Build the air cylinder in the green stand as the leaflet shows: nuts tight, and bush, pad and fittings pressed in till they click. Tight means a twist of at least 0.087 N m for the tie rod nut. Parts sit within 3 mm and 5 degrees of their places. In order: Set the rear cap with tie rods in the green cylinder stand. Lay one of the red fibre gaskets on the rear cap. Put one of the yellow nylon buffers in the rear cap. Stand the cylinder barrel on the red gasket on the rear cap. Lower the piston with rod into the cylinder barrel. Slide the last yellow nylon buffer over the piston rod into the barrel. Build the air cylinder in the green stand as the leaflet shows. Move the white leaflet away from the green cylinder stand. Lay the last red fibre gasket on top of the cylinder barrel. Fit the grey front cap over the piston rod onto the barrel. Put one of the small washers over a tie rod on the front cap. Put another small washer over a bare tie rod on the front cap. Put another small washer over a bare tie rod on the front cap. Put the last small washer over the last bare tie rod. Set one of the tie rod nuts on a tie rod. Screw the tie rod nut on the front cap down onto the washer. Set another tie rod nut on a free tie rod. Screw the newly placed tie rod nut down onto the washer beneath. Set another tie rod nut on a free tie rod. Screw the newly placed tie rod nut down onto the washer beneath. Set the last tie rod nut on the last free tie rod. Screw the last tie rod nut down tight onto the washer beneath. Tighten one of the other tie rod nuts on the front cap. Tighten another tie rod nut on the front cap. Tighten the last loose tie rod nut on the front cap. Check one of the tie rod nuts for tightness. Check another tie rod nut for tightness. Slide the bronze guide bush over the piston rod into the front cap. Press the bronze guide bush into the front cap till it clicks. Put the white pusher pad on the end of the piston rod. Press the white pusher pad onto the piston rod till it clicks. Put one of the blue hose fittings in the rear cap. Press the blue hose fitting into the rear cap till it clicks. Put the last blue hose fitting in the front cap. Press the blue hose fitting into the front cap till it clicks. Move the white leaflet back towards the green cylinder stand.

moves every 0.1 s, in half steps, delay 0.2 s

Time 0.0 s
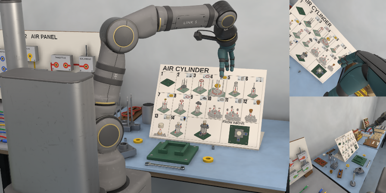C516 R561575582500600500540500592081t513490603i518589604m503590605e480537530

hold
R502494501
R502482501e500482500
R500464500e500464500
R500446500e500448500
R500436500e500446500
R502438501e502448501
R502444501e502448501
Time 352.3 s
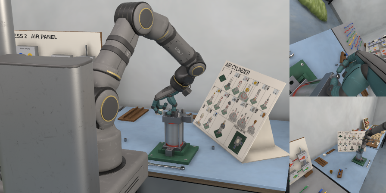C516 R512616600505598517405500531007t515525591i515554592m505537562e490527540

R500500500500498500500t500504500i501495500
R502500501500496500500
R502500501500492500500t500498500i501495500
Ri500495500
Ri500495500
R502500501500502500500t500504498i501496498
R503500499500512500500t500513494i502490493m500500498
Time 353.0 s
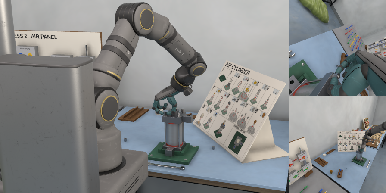C516 R512616600505598517404500528004t515526591i516549592m505537562e491528540

R503500499500526500500t502520489i504484487m500500497
R503500497500560500500t502519489i503483486e472472475
R503500497500594500500t502520487i502481483m500500497
R503498497500622500500t502518490i504483486m500500497
R502498496500634500500t501519488i504481484
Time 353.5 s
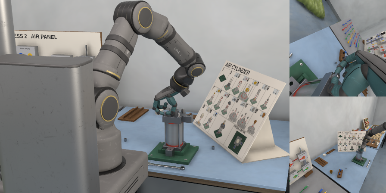C516 R513616600507598516409500541001t515528590i516547592m505537560e489526538

R503494499500640500500t502521486i505479482m500500497
R503492503499636502500t502522484i506478480
R503490503499610502500t503525483i506475478m500500498
R500490504500582500500m500500498
R501490503500558500500t503525482
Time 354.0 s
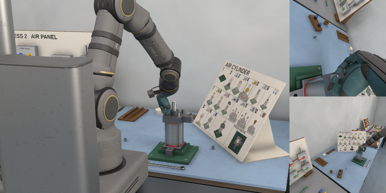C516 R514616599517599503481500598000t516529590i516547592m505537556e478517528

R499494502500550500500t503525481i507475476m500501498
R499496502500548500500
R499502497501546498500
R497504497501542498500
R499504497501530498500
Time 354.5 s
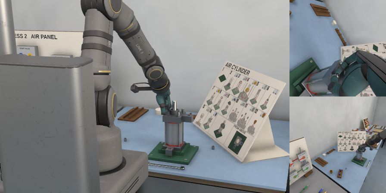C516 R514616599515599494531501595000t516529591i515547594m505538553e469516528

hold
hold
hold
R500500500497500501500t503524482i506476477
R502492505497496501500t501513493i503486491
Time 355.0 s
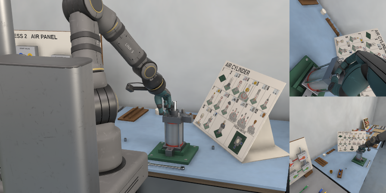C516 R514616599515599492549499587000t516529591i515547593m505538553e457518533

R503484508497490501500t500499500i500499500
R503484508499476502500i500501500
R503488503499462502500t500498500i500502500e567482466
R504494500500450500500t500499499i500503499e582484461
R504498500500440500500t500498499i500504500
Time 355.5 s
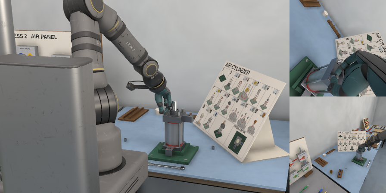C516 R513615600516598492544501590003t516527592i515547594m505538553e459518532

R503504499500426500500t499495499i499507499m500499504
R499510497502416501500t499496499i500505499m500498506
R498512495502400501500t499499499m500499507
R498512495502384501500t500502500i500500499m500500505
R500508496502370501500t500503500m500501504
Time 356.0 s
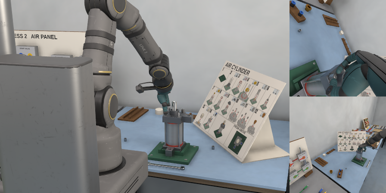C516 R514615600518598499499501600010t515523591i515554593m505537556e474516527

R499504497499364502500
R498502499499376502500
R497500501499396502500m500500501e538546553
R497500501499428502500
R497498501499460502500
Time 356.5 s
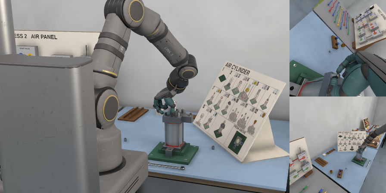C516 R513616600511598514420501559008t515525590i515554592m505537562e485523536

hold
hold
R500500500t499500500
hold
R500500500500500500500t499504500i500495500
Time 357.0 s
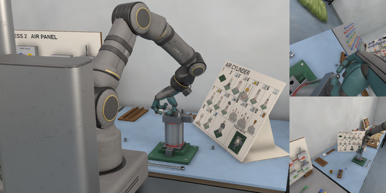C516 R512616600505599516405500530008t515525590i515554592m505537562e489528542

R500500500500496500500t500504500
R502500501500494500500i501495500
R502500501500492500500t500498500i501495500
Ri501495500
R499500502t500503498i501495497
R502500501500506500500t501515492i503487490m500500498
